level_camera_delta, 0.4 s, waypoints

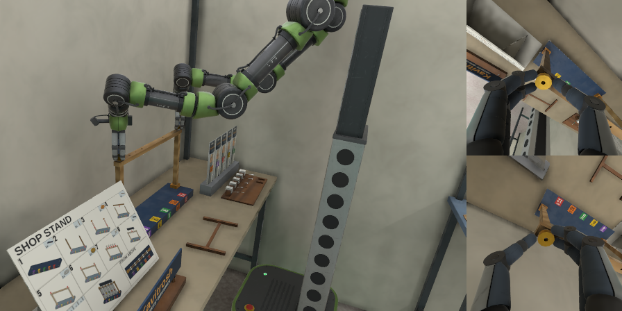R -198 456 1511, 1 100 -4, 26 -4 -96, 24, tips 0 -21 145, 12 19 146, -12 21 146. L -337 456 1105, 1 100 -4, -26 4 97, 24, tips 0 22 145, 12 -19 146, -12 -19 146. Base. Camera 794, 4 36 93, 99 -10 0

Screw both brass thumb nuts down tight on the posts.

R497501498500394500507t500497500i500504500m500502500 L497500499500393500506t500502500i500496500m500495500 B500500500
